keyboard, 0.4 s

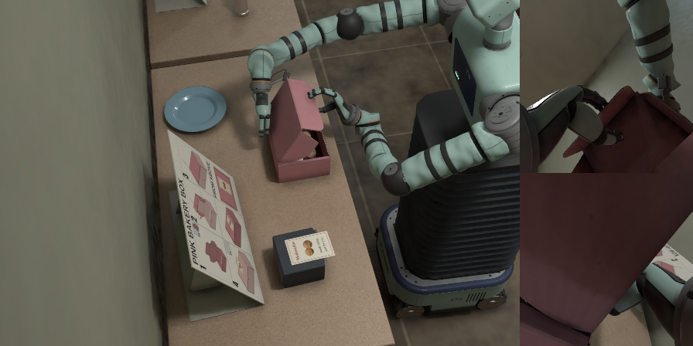R -66 1426 1263, -7 98 -20, 0 -20 -98, 30, tips 13 18 105, 18 61 105, 4 60 105. L 74 1335 1279, -99 -7 -16, -6 99 -8, 45, tips 12 -12 104, 17 -69 105, 4 -69 105. Base. Camera 1496, -4 79 61, 100 6 0

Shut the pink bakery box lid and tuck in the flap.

R> x1 L> d43 r8 w9 i4 q1 l14 x4 index 1 3 0 middle 0 1 0
